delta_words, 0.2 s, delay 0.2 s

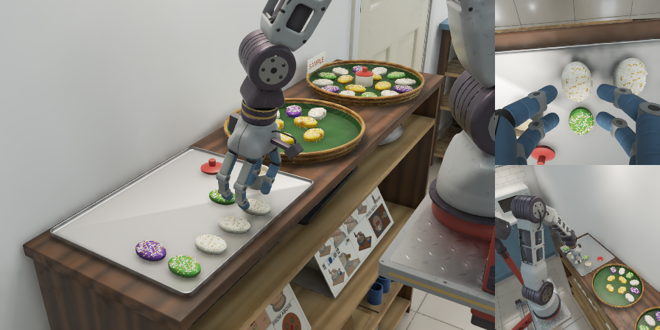R -15 503 867, -15 98 11, -60 0 -80, 44, tips 18 -30 147, 18 30 146, -18 30 146, -18 -31 147. Camera 544, -1 46 89, 100 3 0

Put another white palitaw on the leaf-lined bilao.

R left 1 down 16 ccw 3 open 1t500500500i500500500m500500500r500500500
